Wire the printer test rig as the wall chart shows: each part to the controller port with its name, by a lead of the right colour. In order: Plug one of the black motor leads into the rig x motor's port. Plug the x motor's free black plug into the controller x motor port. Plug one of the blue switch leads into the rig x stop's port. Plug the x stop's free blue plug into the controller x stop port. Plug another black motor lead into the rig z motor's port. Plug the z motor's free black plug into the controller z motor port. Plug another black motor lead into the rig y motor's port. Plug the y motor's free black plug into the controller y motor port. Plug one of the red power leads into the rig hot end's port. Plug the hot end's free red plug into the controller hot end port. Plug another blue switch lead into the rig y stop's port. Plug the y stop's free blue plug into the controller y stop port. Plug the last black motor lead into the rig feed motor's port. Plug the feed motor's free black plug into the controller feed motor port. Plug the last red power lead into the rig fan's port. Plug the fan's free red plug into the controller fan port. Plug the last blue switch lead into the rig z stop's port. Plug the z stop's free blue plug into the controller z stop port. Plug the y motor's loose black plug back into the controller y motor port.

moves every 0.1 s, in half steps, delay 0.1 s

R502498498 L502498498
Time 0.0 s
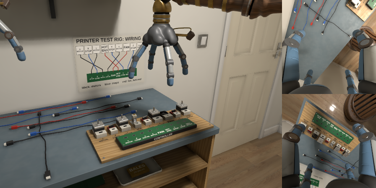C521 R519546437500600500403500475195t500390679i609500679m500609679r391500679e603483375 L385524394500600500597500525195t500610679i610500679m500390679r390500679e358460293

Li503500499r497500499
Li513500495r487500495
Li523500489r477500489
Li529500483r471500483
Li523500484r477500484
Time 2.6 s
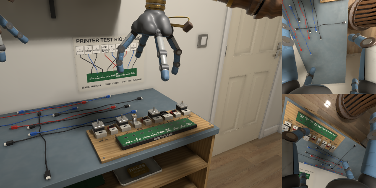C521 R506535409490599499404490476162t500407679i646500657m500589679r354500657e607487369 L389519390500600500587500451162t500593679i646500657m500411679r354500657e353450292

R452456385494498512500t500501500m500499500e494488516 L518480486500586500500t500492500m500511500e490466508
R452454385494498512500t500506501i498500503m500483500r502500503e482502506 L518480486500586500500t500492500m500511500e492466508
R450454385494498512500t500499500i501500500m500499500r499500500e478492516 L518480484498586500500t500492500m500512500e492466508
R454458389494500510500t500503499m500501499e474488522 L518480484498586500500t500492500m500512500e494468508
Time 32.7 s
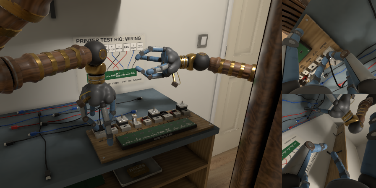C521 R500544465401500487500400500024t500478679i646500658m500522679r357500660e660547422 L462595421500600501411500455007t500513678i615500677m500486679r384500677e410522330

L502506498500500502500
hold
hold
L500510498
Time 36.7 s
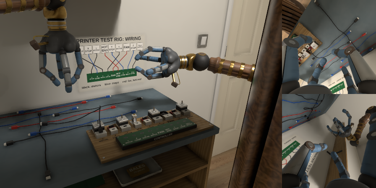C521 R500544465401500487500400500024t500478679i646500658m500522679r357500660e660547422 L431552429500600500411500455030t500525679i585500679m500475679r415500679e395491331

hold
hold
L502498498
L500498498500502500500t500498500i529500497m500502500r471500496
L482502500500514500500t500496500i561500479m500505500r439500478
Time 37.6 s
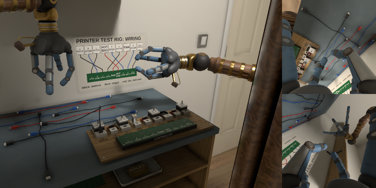C521 R500544465401500487500400500024t500478679i646500658m500522679r357500660e661547422 L419554430501600499401501490019t500520678i645500658m500481678r355500658e394488329

L430530509502572500500t500491495i499500501m500514492r503500503e488454500
L444550511502574502500t500485491i496500503m500522485r505500505e488452512
L460574513502576502500t500503502i503500497m500495503r499500499e498488518
L476586516502578502500t500503502i500500499m500497503r502500502
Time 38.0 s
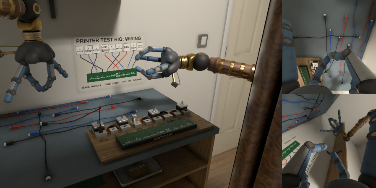C521 R500544465401500487500400500024t500478679i646500658m500522679r357500660e661547422 L406564432501600499408501539000t500510673i641500662m500495670r358500661e392481329

L486584518502580502500t500509505i499500501m500486508
L485578530502578502500t500504503i503500498r495500496
L479568546502574502500
L479552548502562502500e513514560
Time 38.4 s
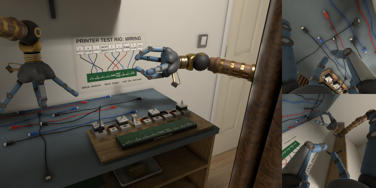C521 R500544465401500487500400500024t500478679i646500658m500522679r357500660e661547423 L401582438501600499447501585017t500519678i644500659m500482678r357500661e394486336

L485536540502544502500e511508550
L494518524502524502500r497500497e507506532
L500504508e504504514
hold
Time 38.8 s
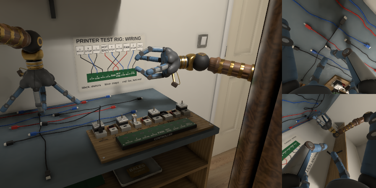C521 R500544465401500487500400500024t500478679i646500658m500522679r357500660e661547422 L397589446500600499473501596019t500519679i646500658m500481678r356500660e396487346

hold
hold
hold
hold
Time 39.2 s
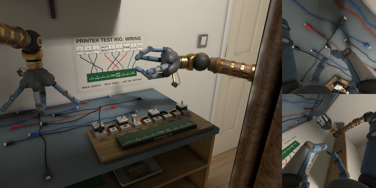C521 R500544465401500487500400500024t500478679i646500658m500522679r357500660e661547422 L398589446500600500473500596019t500519679i646500658m500481678r357500660e396487346

hold
L504498498
hold
hold
L502514500t500501500m500499501
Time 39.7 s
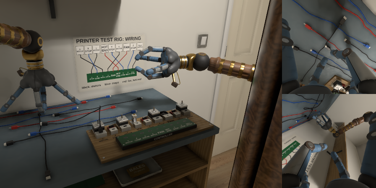C521 R500544465401500487500400500024t500478679i646500658m500522679r357500660e661547422 L398589446500600500472500596019t500519679i646500658m500481678r357500660e396488346

L502532498500498500500t500502500m500498501
L502538498
L502536498m500499500
L504536498
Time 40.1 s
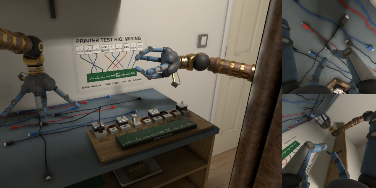C521 R500544465401500487500400500024t500478679i646500658m500522679r357500660e661547422 L398595446500600500472500596022t500521679i646500658m500479679r357500660e397491347

L502536498
L502528498
L502520498
L500512498e504504508
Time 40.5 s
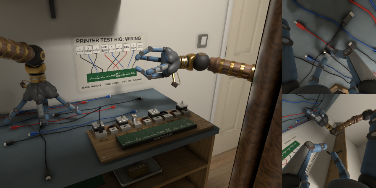C521 R500544465401500487500400500024t500478679i646500658m500522679r357500660e661547422 L398603446500600500472501596023t500521679i646500658m500479679r357500660e399496348

L502506498e502500508
hold
L502500498
hold
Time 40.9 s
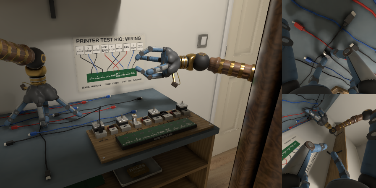C521 R500544465401500487500400500024t500478679i646500658m500522679r357500660e661547422 L398605446500600500472500596022t500521679i646500658m500479679r357500660e399496348

hold
Lt500495500m500505500
hold
L502502498t500494500m500506500
Lt500495500m500506500
Lt500495500m500505500
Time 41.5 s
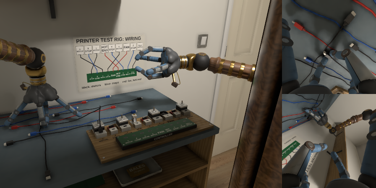C521 R500544465401500487500400500024t500478679i646500658m500522679r357500660e661547423 L398605446500600500472500596013t500516679i646500658m500484679r357500660e399496348

Lt500499499m500502499r497500498
L502502498t500496497i499500501m500507496r499500499
Lt500492494i495500505m500512492r503500502
Lt500489494i492500506m500515491r508500506
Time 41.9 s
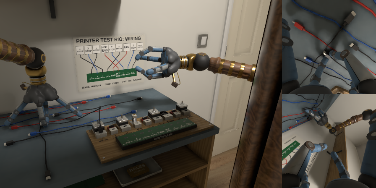C521 R500544465401500487500400500024t500478679i646500658m500522679r357500660e661547423 L398605446500600500472500596009t500514679i646500658m500486679r355500659e399496348

Li492500507m500514492r508500506
Li492500506r508500506
L502500498i492500506r508500506
Li492500506r508500505
